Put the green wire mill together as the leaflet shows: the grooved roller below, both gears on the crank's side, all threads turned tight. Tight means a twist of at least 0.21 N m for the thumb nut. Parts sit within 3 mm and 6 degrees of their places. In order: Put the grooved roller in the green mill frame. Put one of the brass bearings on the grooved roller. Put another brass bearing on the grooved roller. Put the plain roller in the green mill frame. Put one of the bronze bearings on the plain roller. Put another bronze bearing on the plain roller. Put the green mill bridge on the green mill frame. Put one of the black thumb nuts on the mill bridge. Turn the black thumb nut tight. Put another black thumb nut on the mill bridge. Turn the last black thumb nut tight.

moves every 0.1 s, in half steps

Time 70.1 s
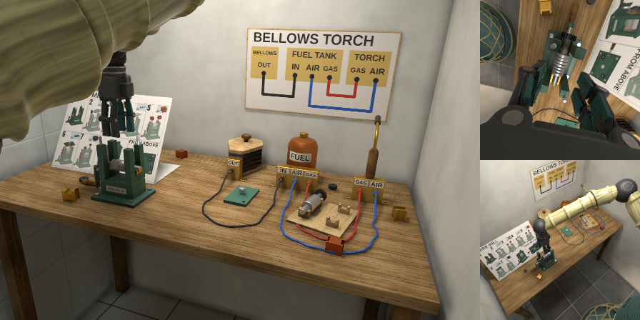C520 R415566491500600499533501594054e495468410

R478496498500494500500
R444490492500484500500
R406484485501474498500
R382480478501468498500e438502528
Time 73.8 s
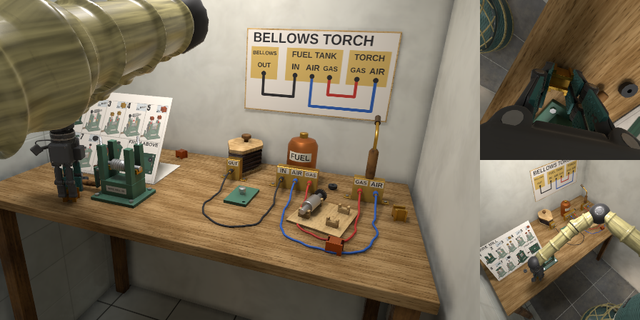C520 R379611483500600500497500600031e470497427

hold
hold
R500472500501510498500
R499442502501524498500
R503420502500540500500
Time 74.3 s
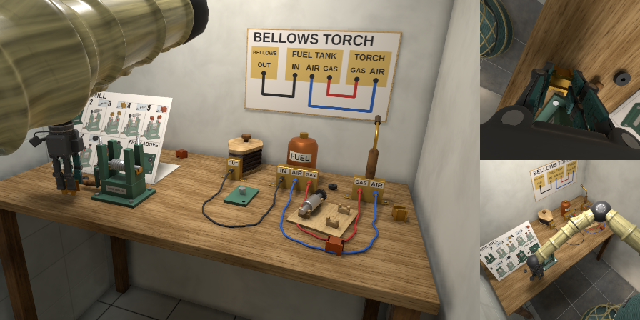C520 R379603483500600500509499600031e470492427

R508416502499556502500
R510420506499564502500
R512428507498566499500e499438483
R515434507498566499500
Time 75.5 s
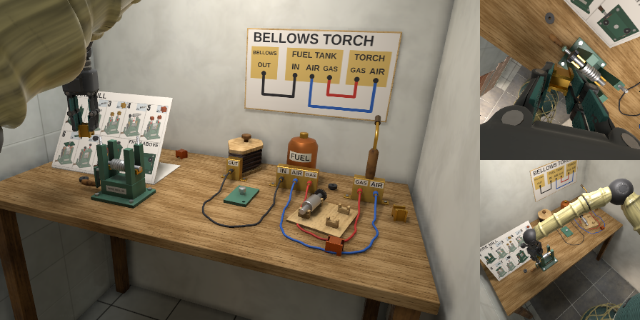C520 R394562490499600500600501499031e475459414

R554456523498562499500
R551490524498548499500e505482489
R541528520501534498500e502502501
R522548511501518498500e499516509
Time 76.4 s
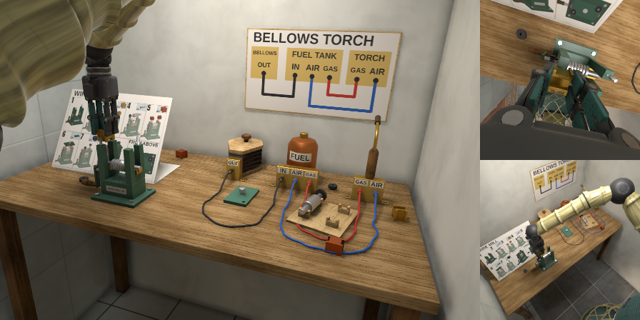C520 R404568495500600499594500466031e476459413

hold
R500500500
R498504499502500501500
R499506497
R501508498
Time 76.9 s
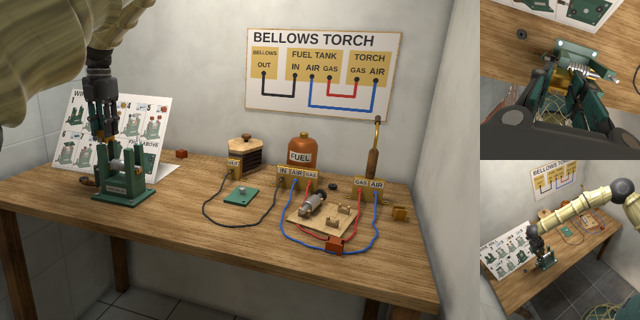C520 R404569494500600500594500466031e476459413

R500508500
R500510500
R500510500
R500508500
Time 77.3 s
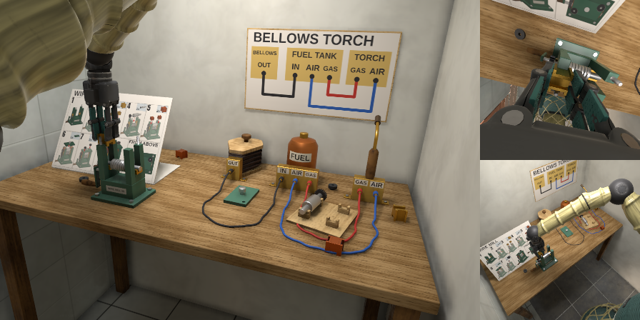C520 R404571494500600500594500466031e476460414

R498508499
R498510499
R498510499
R500508500
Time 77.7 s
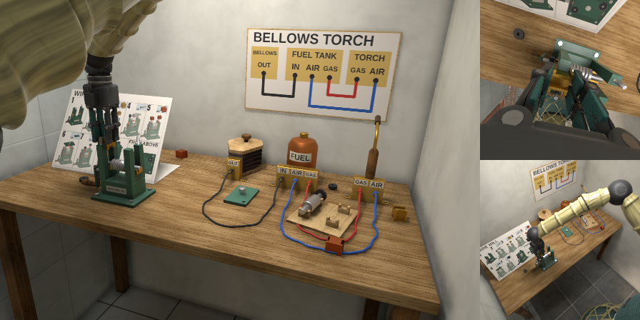C520 R404574494500600500594500466031e476461415

R500510500
R498510499
R498510499
R500508500
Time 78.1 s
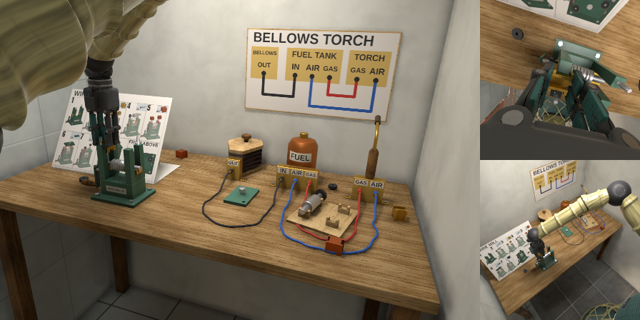C520 R404576494500600500594500466031e476463415

R500508500
R500510500
R500510500
R500508500
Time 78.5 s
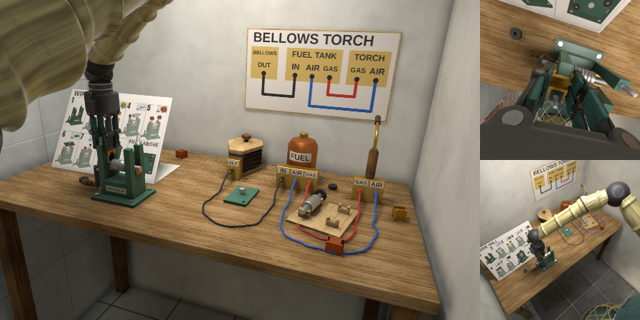C520 R404579495500600500594500466031e476464416

R501508498
R501510498
R498510499
R498510499
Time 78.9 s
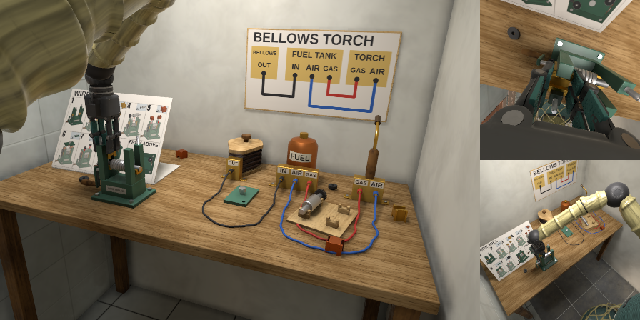C520 R404581494500600500594500466031e476465417

R498510499
R500508500
R500508500
R498508499
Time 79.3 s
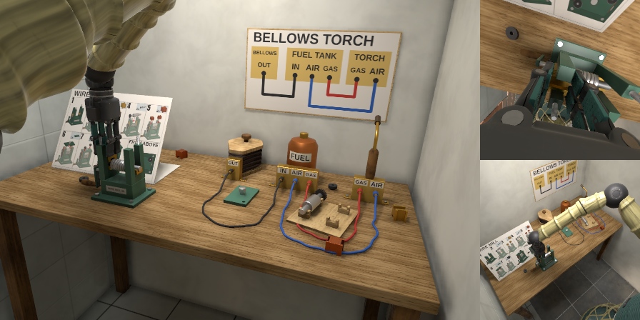C520 R404583494500600500594500466031e475466417

R498510499
R500510500
R500508500
R500508500
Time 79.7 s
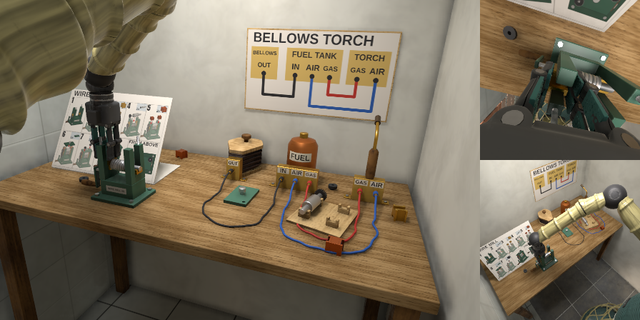C520 R404586494500600500594500466031e475468418

R500506500
hold
hold
R500500500
hold
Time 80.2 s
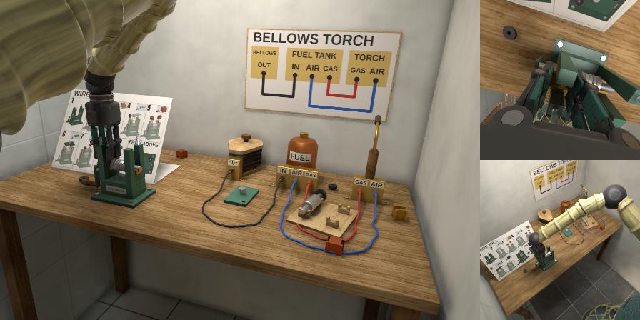C520 R404586494500600500594500466031e475468418

hold
hold
R500498500
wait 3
R500500500500500500512
hold
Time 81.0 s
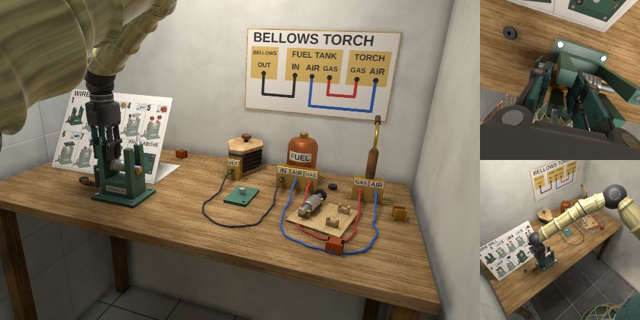C520 R404586495500600500594500466041e475468418

hold
hold
R498494499
R498472499
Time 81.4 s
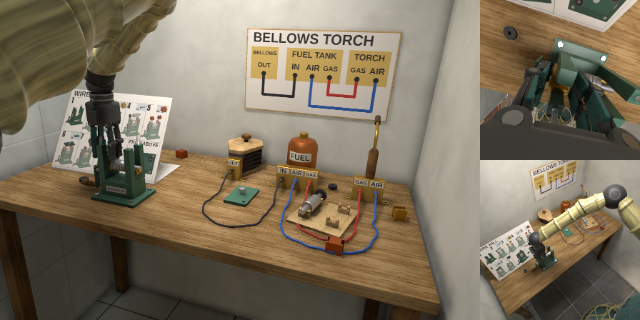C520 R404585494500600500594500466043e475468418

R498446499
R501426498
R505416499500502500508
R523414497500510500500
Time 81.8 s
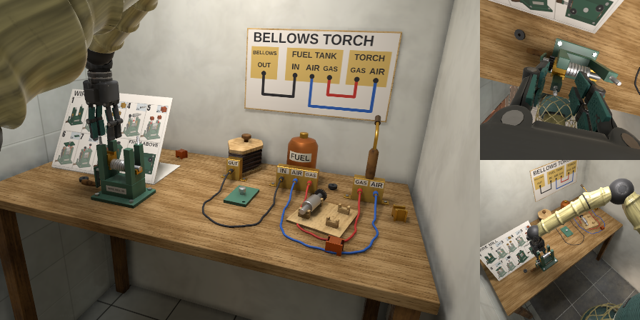C520 R405568494500600501594501465051e477460414

R546422493500518500508
R583440487500526500500
R613458484498534499500
R625474482497540501500
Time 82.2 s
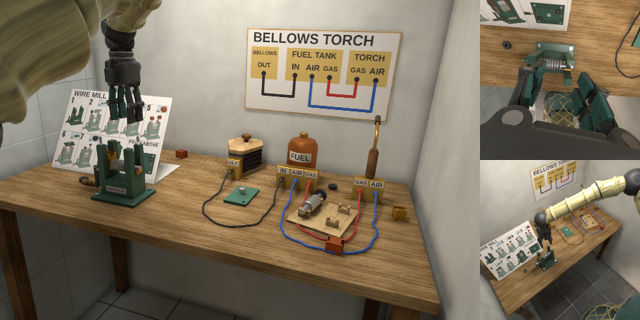C520 R424556492500600500584500445054e488451404

R628486482499542502500e567476447
R625492482500546500500
R626496481498550499500
R628500482498552499500
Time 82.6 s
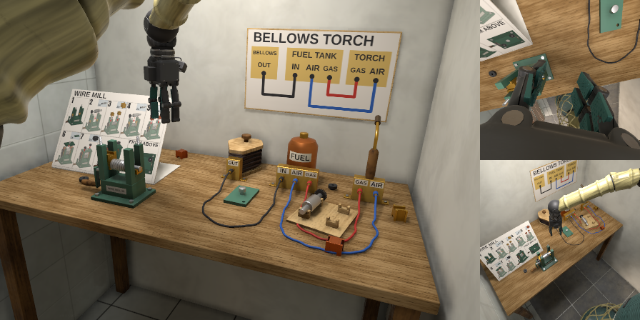C520 R452555488499600500559501419054e502447392

R628506482499554497500
R625508482499556497500
R625508482500558500500
R625510482500558500500
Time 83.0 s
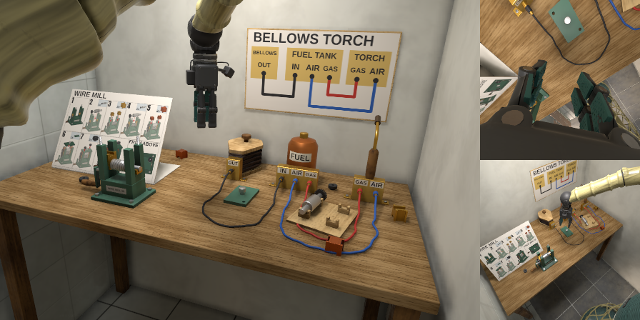C520 R481557484499600501519501402054e513445382

R628514482498560499500
R625516482499562497500
R625516482499562497500
R624516481501562498500
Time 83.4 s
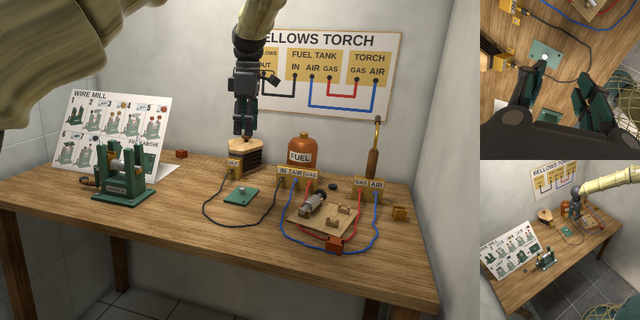C520 R509560480500600500472500404054e521446375

R625520482501562498500e523508481
R625522482498562499500e520512486
R625524482498562499500e521518489
R624526481501560498500e523522493
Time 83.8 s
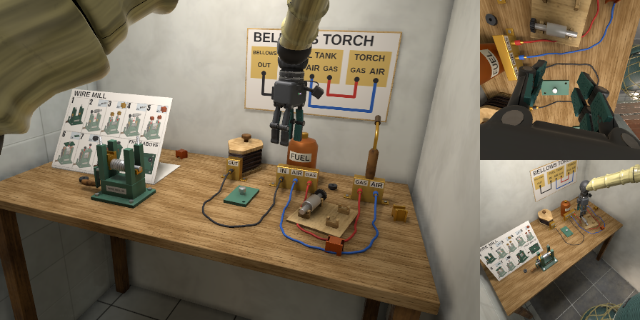C520 R537566476499600500431500428054e527450371

R623526483501558498500
R623528483501558498500
R623532483499556497500
R623534483499552497500
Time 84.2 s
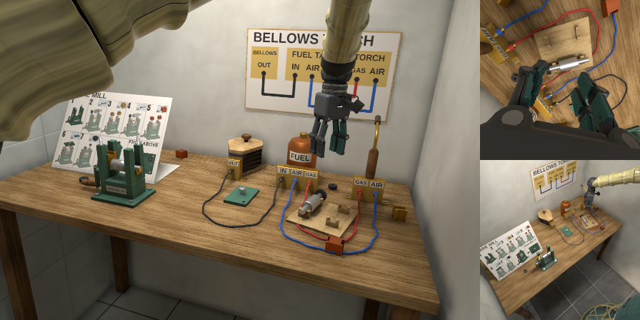C520 R564572473500600500407500463054e533457371

R621534482501550498500
R619538481501548498500
R618542483501544498500
R617550484499542497500
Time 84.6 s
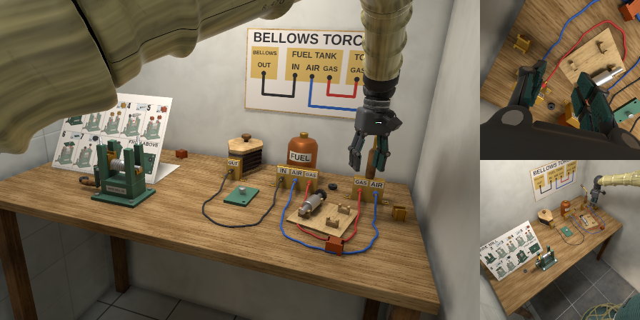C520 R591581469500600500400500499054e538470373

R613556484499538497500
R604564486501532498500e525604517
R590570487501524498500e523612512
R560566490501514498500e516594508
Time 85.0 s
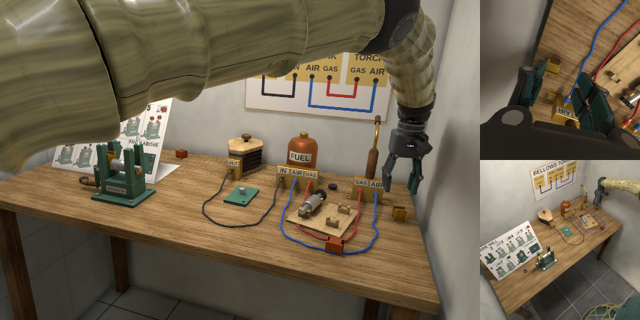C520 R612596466500600500402500521054e543493377

R528552496e510562503
R505524499e506528501
R496504500e504508500
R495496501
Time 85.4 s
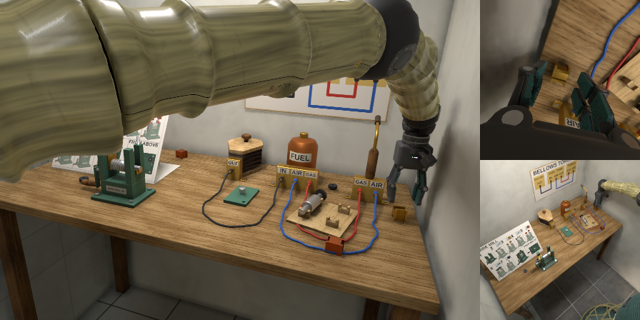C520 R615601466500600500402500521054e545501377

hold
hold
R500504500
R502520501
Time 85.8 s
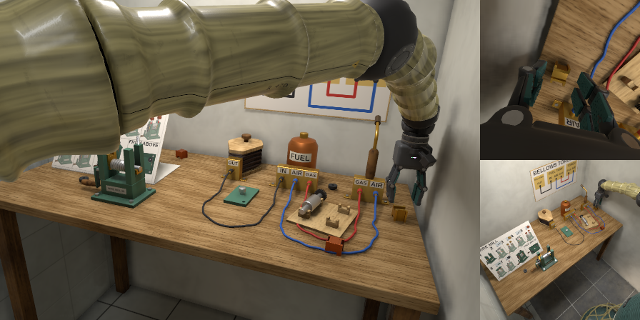C520 R615601466500600500402500521054e545501377

R500536504
R497544505
R498538503
R500520500
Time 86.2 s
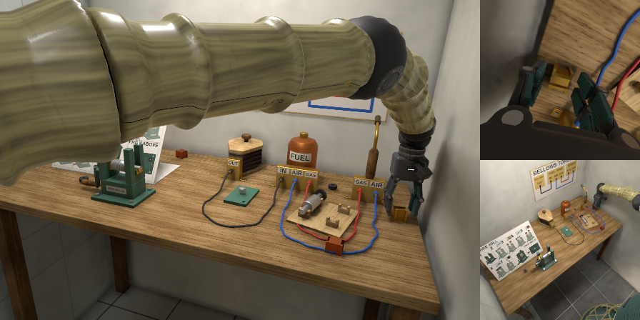C520 R615610467500600500402500521054e544508379

R498504499
hold
R498496499500500500467
hold
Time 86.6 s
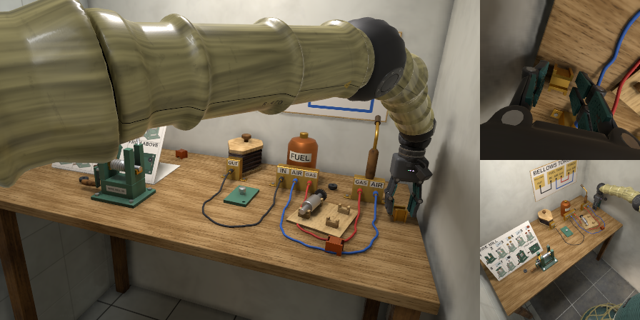C520 R615610467500600500402500521038e544509380

hold
hold
hold
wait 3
R496498500
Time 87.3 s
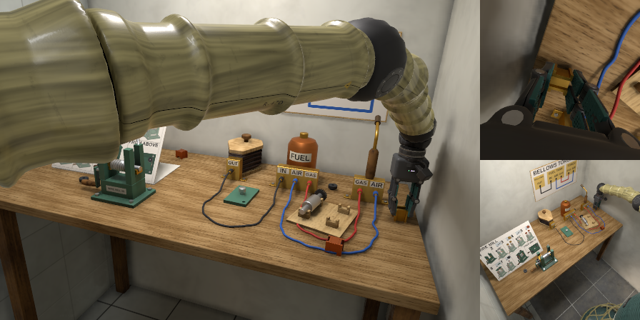C520 R615610467500600500402500521031e544509379

hold
hold
hold
R493470500500496500500
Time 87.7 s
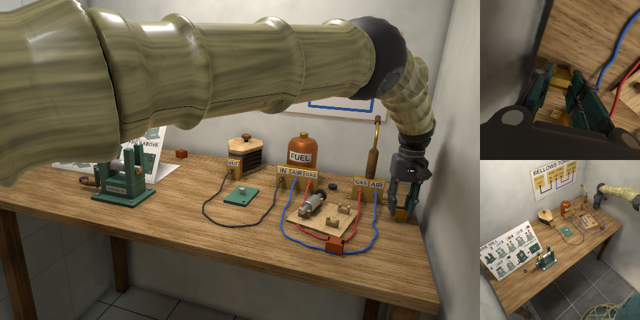C520 R614610467500600500402500521031e544509379

R483440501500490500500
R453418504500480500500e514420466
R418412509500470500500e514404454
R397418512500460500500e506404459
